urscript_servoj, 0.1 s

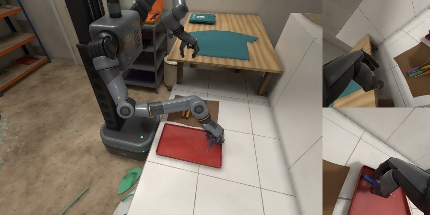R joints 17 20 -16 88 2 -68 39, 637 -269 26, 0 0 -100, 96 -28 0, 28, tips 17 24 123, 25 69 125, 6 69 124, -13 40 66. L joints 137 61 -115 127 -94 68 -82, 428 76 300, 0 9 -100, -98 -20 -2, 42, tips 17 -18 124, 26 -76 125, 6 -76 124, -13 -40 67. Torso joints 466. Base. Camera 539 -857 770, -21 69 -69, 96 27 -2
servoj([0.3040, 0.3439, -0.2840, 1.5285, 0.0300, -1.1916, 0.6783]) # right
rq_move(181) # right
set_thumb([0.017, 0.024, 0.123]) # right
set_index([0.025, 0.069, 0.125]) # right
set_middle([0.006, 0.069, 0.124]) # right
set_ring([-0.013, 0.040, 0.066]) # right
servoj([2.3965, 1.0685, -2.0118, 2.2236, -1.6389, 1.1955, -1.4253]) # left
rq_move(144) # left
set_thumb([0.017, -0.018, 0.124]) # left
set_index([0.026, -0.076, 0.125]) # left
set_middle([0.006, -0.076, 0.124]) # left
set_ring([-0.013, -0.040, 0.067]) # left
set_torso([0.466])
set_base([0.000, 0.000, 0.0000])

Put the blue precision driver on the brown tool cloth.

servoj([0.3011, 0.3375, -0.2911, 1.5020, 0.0216, -1.1632, 0.6843]) # right
set_index([0.026, 0.069, 0.125]) # right
set_ring([-0.013, 0.041, 0.066]) # right
servoj([2.3957, 1.0673, -2.0119, 2.2220, -1.6388, 1.1951, -1.4259]) # left
set_middle([0.006, -0.077, 0.124]) # left
set_base([0.000, 0.000, 0.0004])
